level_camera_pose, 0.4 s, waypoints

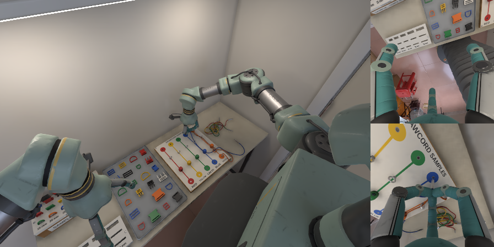R 14 725 627, 0 100 0, 43 0 90, 0, tips 0 -8 134, 6 5 134, -6 4 134. L -206 467 136, 0 100 0, 62 0 78, 142, tips 0 82 147, 71 -41 147, -71 -41 147. Base. Camera 1537, 0 73 69, 100 1 0
R504681407500600500543500590000t500500500i500500500m500500500 L448617284500600500562500578142t500500500i500500500m500500500 B500500500

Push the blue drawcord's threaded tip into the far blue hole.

R504682407500600500543500590000t500506496i494496495m506496496
